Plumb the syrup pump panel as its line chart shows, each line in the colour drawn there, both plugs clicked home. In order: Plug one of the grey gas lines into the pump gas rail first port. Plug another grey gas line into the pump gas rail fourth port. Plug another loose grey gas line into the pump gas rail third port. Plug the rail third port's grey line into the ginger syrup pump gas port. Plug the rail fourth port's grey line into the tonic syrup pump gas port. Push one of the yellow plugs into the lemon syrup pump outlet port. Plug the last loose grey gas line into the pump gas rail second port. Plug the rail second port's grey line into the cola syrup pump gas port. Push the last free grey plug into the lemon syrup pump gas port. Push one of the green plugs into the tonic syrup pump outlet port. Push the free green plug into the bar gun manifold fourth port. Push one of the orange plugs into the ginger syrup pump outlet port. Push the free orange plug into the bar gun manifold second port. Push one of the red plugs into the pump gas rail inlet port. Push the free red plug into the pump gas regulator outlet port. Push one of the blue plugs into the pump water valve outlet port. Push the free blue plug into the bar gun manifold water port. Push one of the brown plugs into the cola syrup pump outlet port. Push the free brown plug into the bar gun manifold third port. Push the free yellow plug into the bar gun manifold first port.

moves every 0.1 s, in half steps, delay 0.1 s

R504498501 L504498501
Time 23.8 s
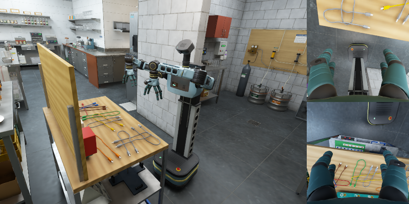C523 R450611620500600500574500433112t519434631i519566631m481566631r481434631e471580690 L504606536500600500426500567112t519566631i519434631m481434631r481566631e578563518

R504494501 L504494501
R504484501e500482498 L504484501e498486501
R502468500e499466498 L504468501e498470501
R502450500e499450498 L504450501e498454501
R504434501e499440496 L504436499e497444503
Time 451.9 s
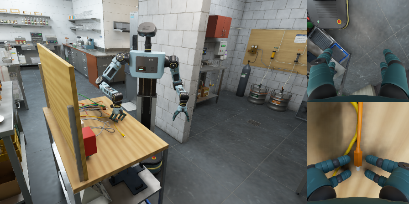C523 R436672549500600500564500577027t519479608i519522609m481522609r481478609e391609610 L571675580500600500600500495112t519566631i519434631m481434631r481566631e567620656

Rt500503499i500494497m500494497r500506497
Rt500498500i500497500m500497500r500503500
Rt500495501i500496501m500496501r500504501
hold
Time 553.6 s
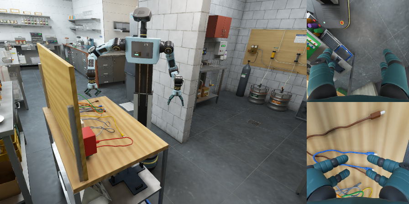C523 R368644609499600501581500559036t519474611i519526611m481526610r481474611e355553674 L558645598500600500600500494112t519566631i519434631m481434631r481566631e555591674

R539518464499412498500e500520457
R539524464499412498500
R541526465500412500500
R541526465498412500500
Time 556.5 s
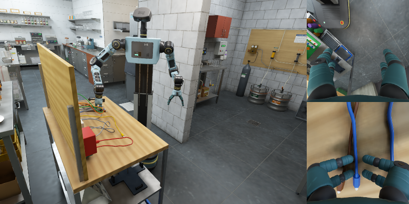C523 R382672591489599496469500595016t519484609i519516609m481516609r481484609e366575653 L558645597500600500600500494112t519566631i519434631m481434631r481566631e555591674

hold
Rt500505500i500495500m500495500r500505500
Rt500505500i500495500m500495500r500505500
Rt500505500i500495500m500495500r500505500
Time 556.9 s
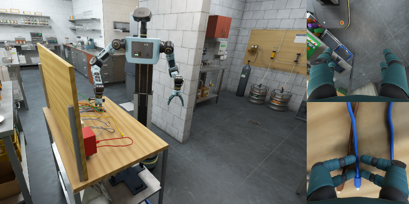C523 R382672591489599496469500595006t519489609i519511609m481511609r481489609e366575653 L558645597500600500600500494112t519566631i519434631m481434631r481566631e555591674

Rt500505500i500495500m500497500r500501500
Rt500505500i500495500m500501499r500499499
R501500502t500505500i500495500m500501499
Rt500506499i500495499r500500499
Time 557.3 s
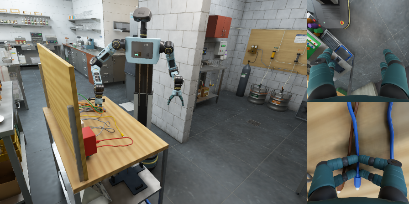C523 R382672591489599496469500595000t519494610i519507610m481511610r481489609e366575653 L558645597500600500600500494112t519566631i519434631m481434631r481566631e555591674

Ri500494499
Rt500502498i500495498
Rt500507494i500490492m500492495r500507495
Rt500510490i500486487m500488491r500512491
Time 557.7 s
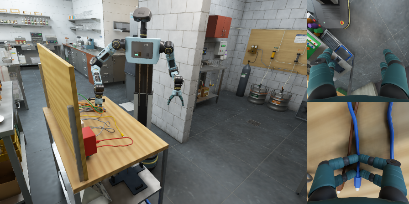C523 R382672592489599496469500595000t519495611i519507612m481511609r481489609e366575653 L558645597500600500600500494112t519566631i519434631m481434631r481566631e555591674

Rt500510491r500511492
Rr500510493
Rm500490493
hold
Rt500510491i500486488m500490492
R500500500i500485487m500489492r500511492
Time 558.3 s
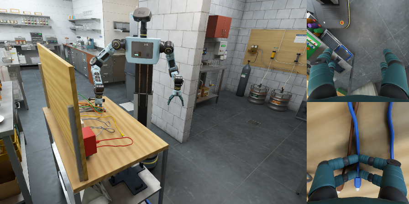C523 R382672592489599496469500595000t519495611i519507611m481509608r481491608e366575653 L558645597500600500600500494112t519566631i519434631m481434631r481566631e555591674

Rt500511491m500489491
R502502500t500511490i500485486m500488491r500511491
Ri500484486m500488490r500512491
Ri500484485r500512490
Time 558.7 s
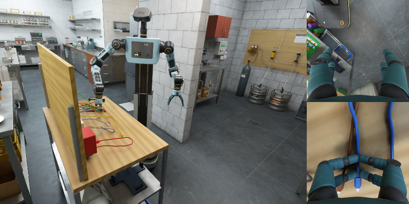C523 R382672591489599496469500595000t519495611i519507611m481509608r481492608e366575653 L558645597500600500600500494112t519566631i519434631m481434631r481566631e555591674

Rt500513488i500482483m500486488r500514488
Rt500514486i500480480m500484485r500516486
Rt500515485i500479478m500482483r500517484
Rm500483484
Rt500513487i500481482m500485487r500514487
Rt500512489i500484485m500488490r500511490
R501490502t500510491i500486488m500490492r500509493
R501472502t500508493i500489491m500493495r500506495
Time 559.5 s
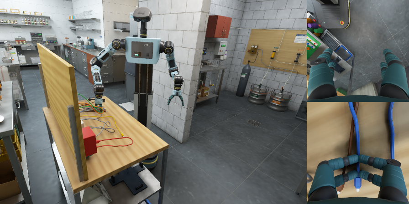C523 R382672591489599496468500595000t519495611i519507611m481508608r481492608e366575653 L558645597500600500600500494112t519566631i519434631m481434631r481566631e555591674

R501444502500512500500t500506495i500492494m500496497r500503498
R501414504501534496500t500505496i500494495m500498498r500502498
R502400509502556492500
R502404511500574490500i500493495m500496498
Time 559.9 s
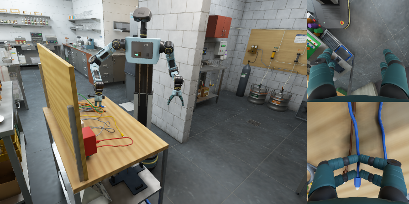C523 R382663592490599497478500598000t519495611i519507611m481509608r481490608e363571654 L558646597500600500600500494112t519566631i519434631m481434631r481566631e555591674

R502414511501582488500t500506495i500492494m500495497r500504497e476460521
R502420511501586488500i500491494r500505497
R502428511499580487500i500491493m500494496
R504438509498570489500t500507495i500490493r500506496
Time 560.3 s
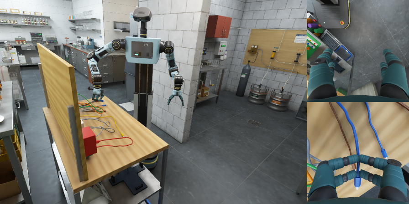C523 R383650593495600500518501598000t519495610i519507610m481509608r481491608e358564657 L558645597500600500600500494112t519566631i519434631m481434631r481566631e555591674

R504454507500550492500t500507494i500490492m500493495
R503472505499530496500t500508494i500489492r500507495
Ri500488491m500492495
Rt500507495i500490493m500494496r500506497
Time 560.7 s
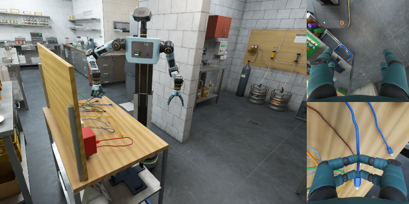C523 R383641594500600500550500587000t519495610i519507610m481509608r481491608e355558659 L558645597500600500600500494112t519566631i519434631m481434631r481566631e555591674

Rt500505497i500493496m500498499r500502499
Rm500498498
Rt500505496m500497498r500503498
Ri500493495e505512505
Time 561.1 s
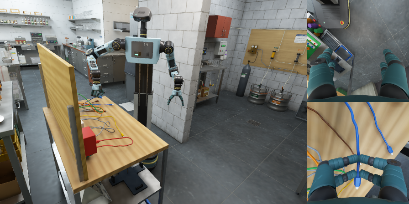C523 R383641594500600500550500586000t519495611i519507611m481510609r481490608e355557659 L558645597500600500600500494112t519566631i519434631m481434631r481566631e555591674

R502500500i500492494m500495497r500504497e518536519
Rt500506495r500505496e535562533
Ri500491493m500494496e551582543
Rt500507495i500490493r500506496e567592545
